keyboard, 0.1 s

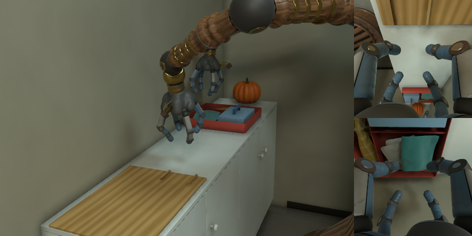R 130 454 1963, -13 99 3, -93 -12 -34, 88, tips 0 -54 179, 53 0 179, 0 53 179, -53 0 179. L 6 473 1357, 11 97 23, -93 18 -31, 81, tips 0 51 179, 49 0 179, 0 -49 179, -49 0 179. Base. Camera 1391, -1 29 96, 100 4 0

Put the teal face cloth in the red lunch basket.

R> d5 r3 s1 z31 thumb 0 -6 0 index 6 0 0 middle 0 5 0 ring -6 0 0 L> d2 r3 s1 z31 thumb 0 6 0 index 5 0 0 middle 0 -5 0 ring -5 0 0
